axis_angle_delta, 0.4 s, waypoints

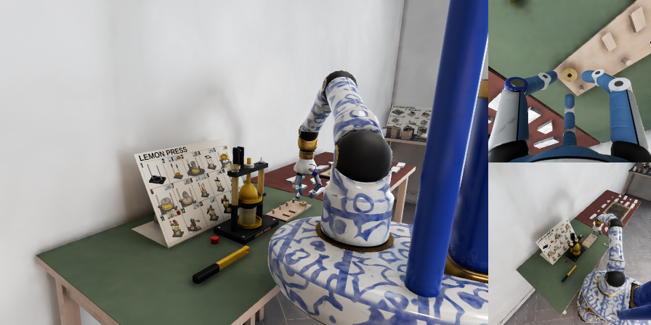R 290 -542 57, 1 0 -100, 99 10 1, 45, tips 0 -30 146, 26 15 146, -26 15 146. Base. Camera 24 691 493, 38 -89 -24, -92 -40 2

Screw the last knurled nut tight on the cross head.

position: -0.1 0.1 -3.3; rotation: 0.11 -0.02 0.99 0.4; gripper: 4.4; thumb: 0.0 0.0 0.0; index: 0.0 0.0 0.0; middle: 0.0 0.0 0.0
base: 0.0 0.0 0.0
